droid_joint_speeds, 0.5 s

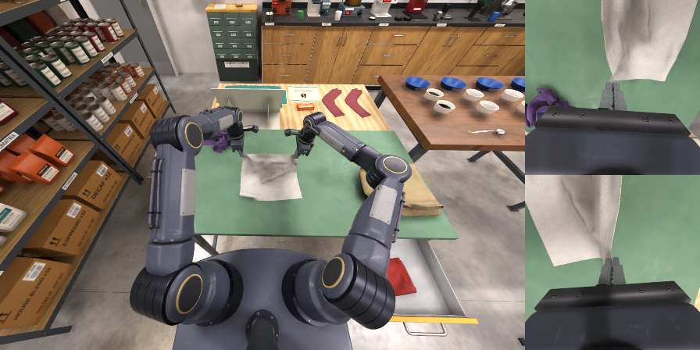R joints 29 76 68 65 100 -79 123, 630 -172 923, 8 15 -98, 100 -1 8, 2. L joints -10 64 -4 56 -12 62 -76, 631 102 935, 0 -9 -100, -100 0 0, 2. Torso joints 587. Base. Head 0 55. Camera 47 -1 1590, 57 0 -82, 0 -100 0

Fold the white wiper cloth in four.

[-0.02, 0.00, 0.00, -0.04, 0.01, -0.01, -0.03, 1.00, 0.01, 0.02, 0.00, -0.05, 0.00, 0.02, -0.01, 1.00, 0.000, 0.000, 0.000, 0.000, 0.00, 0.00]
